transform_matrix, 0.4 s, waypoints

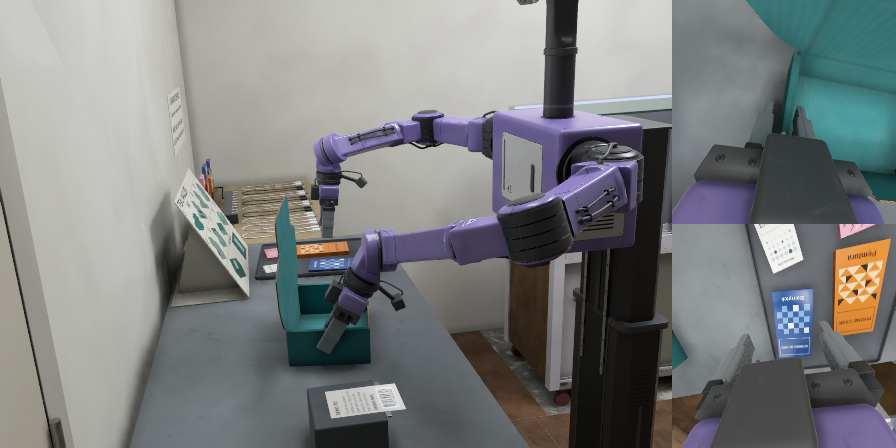R 510 -379 124, 12 -1 -99, -7 -100 0, 94. L 584 145 54, 52 -8 -85, -18 -98 -1, 30. Base. Camera 703 1281 624, -13 -95 -28, -99 15 -6
right matrix: 0.991 -0.067 0.117 0.510 -0.066 -0.998 -0.009 -0.379 0.117 0.001 -0.993 0.124; gripper: 0.094
left matrix: 0.838 -0.176 0.516 0.584 -0.157 -0.984 -0.080 0.145 0.522 -0.013 -0.853 0.054; gripper: 0.030
base: 0.000 0.000 0.000

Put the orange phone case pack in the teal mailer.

right matrix: 0.997 -0.080 0.021 0.512 -0.080 -0.997 -0.011 -0.503 0.022 0.009 -1.000 0.094
left matrix: 0.692 -0.566 0.448 0.583 -0.515 -0.822 -0.242 0.189 0.505 -0.063 -0.861 0.128; gripper: 0.070
